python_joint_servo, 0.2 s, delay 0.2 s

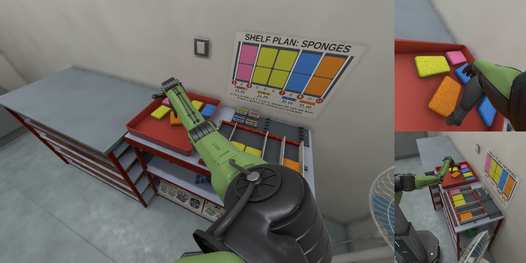R joints 49 29 52 -73 23, 653 -506 84, -6 -6 -100, 73 -68 0, 96, tips 15 -17 119, 21 113 119, 4 115 120, -13 114 117. Torso joints 716. Base. Head -49 46. Camera 103 -61 617, 46 -52 -72, -75 -66 0
arm.servo_j([0.863, 0.513, 0.914, -1.273, 0.407])
arm.gripper.move(0.096)
arm.move_thumb(0.015, -0.017, 0.119)
arm.move_index(0.021, 0.113, 0.119)
arm.move_middle(0.004, 0.115, 0.120)
arm.move_ring(-0.013, 0.114, 0.117)
torso.move(0.716)
base.move(0.000, 0.000, 0.000)
head.move(-0.851, 0.798)

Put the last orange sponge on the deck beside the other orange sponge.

arm.servo_j([0.871, 0.494, 0.795, -1.141, 0.423])
arm.move_index(0.021, 0.114, 0.119)
arm.move_middle(0.004, 0.114, 0.120)
head.move(-0.850, 0.798)
